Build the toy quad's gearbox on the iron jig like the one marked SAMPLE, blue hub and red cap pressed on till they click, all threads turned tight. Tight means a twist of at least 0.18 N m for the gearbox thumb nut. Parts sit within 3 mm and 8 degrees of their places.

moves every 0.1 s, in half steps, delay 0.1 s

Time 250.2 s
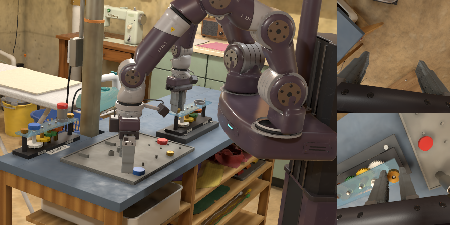C517 R516652759500600500421501439024e532531736 L480638582501600500513500401094e526529589

R506498500502606498500
R506498500502606498500
R506498500500606498500
R506498500500606498500
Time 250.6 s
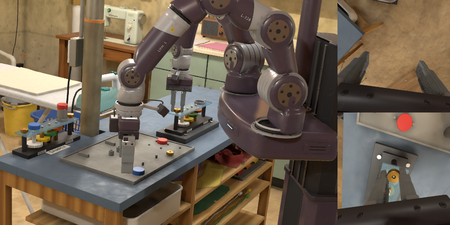C517 R516652759500600500401500516024e532531736 L480638582501600500513500401094e526529589

R506498498500606498500
R506498498500604496500
R506498498500606496500
R506498498500606498500
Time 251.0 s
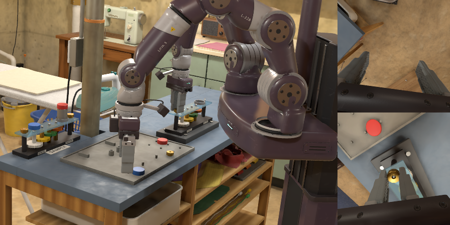C517 R516652759500600499444501583024e532531736 L480638582501600500513500401094e526529589

R506498498500606498500
R506498498500606498500
R506498498500606498500
R504498498500606498500
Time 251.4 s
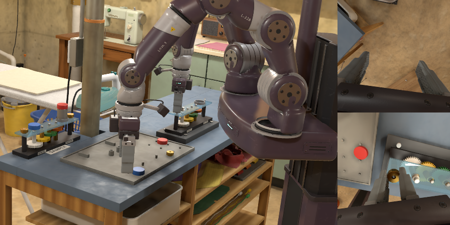C517 R516652759499600499522501598024e532531736 L480638582501600500513500401094e526529589

R504498498500598498500
R504498498500560498500
R504498498500520498500
hold
